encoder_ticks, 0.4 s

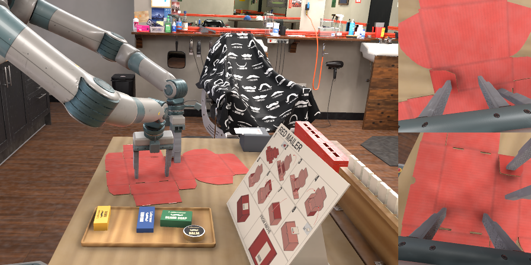R joints 52 29 -84 87 66 -63 -34, 567 -79 17, 0 28 -96, 100 1 0, 95. L joints 65 9 -95 58 76 -67 53, 670 25 34, 0 -7 -100, 1 -100 7, 70. Torso joints 865. Base. Camera 397 -1377 594, 24 92 -31, 97 -24 3
2642,2374,1096,3033,2803,1336,1666,95,2788,2152,967,2710,2908,1290,2647,70,865,0,0,2048

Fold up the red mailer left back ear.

2631,2367,1092,3012,2801,1349,1654,96,2843,2276,969,2910,2918,1244,2712,70,864,0,0,2048
